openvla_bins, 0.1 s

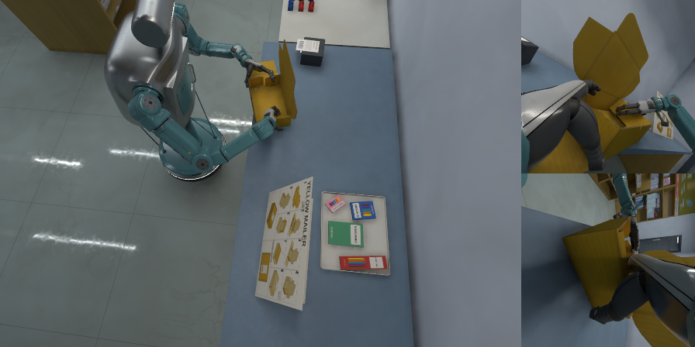R 88 -246 1270, 59 11 80, -22 -93 29, 63, tips 15 8 124, 21 87 125, 4 86 125. L -25 -447 1316, -6 97 -24, -97 0 22, 96, tips -23 3 111, 21 -130 107, 3 -132 107. Base. Camera 1920, -3 -35 -93

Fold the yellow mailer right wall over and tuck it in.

128 128 128 125 129 128 164 128 128 128 128 128 128 128 128 128 128 128 128 128 128 128 255 128 128 128 128 128 128 128 128 128 128 128 128
